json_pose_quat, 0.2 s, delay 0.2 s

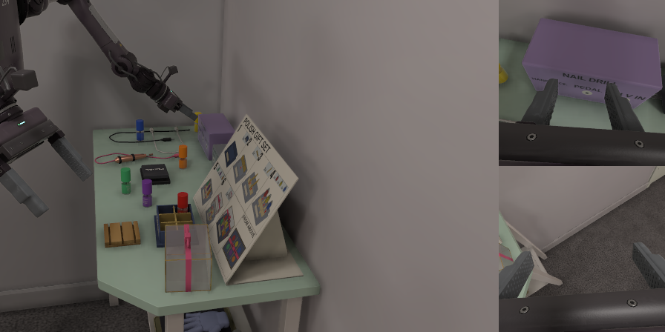R 407 -399 369, 67 -13 -73, -19 -98 0, 110. L 441 639 133, 72 33 -61, 42 -91 0, 52. Base. Camera 701 -1079 741, -2 91 -42, 100 5 6
{"right": {"position": [0.407, -0.399, 0.369], "rotation": [0.034, 0.927, -0.089, 0.364], "gripper": 0.110}, "left": {"position": [0.441, 0.639, 0.133], "rotation": [0.094, -0.876, -0.196, -0.430], "gripper": 0.052}, "base": [0.000, 0.000, 0.000]}

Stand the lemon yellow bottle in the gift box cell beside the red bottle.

{"right": {"rotation": [0.034, 0.926, -0.089, 0.364]}, "left": {"position": [0.427, 0.740, 0.128], "rotation": [0.128, -0.857, -0.258, -0.428]}}
